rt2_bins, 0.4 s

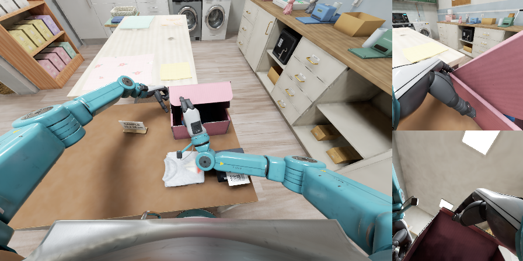R 500 51 1034, 93 37 -3, 3 0 100, 0, tips 15 46 123, 15 60 127, 7 45 63. L 650 129 897, -18 -62 -76, -96 29 0, 71, tips 15 12 123, 15 -105 124, 6 -43 75. Base. Head 0 54. Camera 135 0 1364, 58 0 -81, 0 -100 0

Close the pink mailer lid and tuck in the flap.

0 128 128 128 128 128 128 234 120 81 146 121 159 146 128 128 128 128 128 128 128 128 128 71 128 128 128 128 127 128 128 128 128 128 128 128 128 128
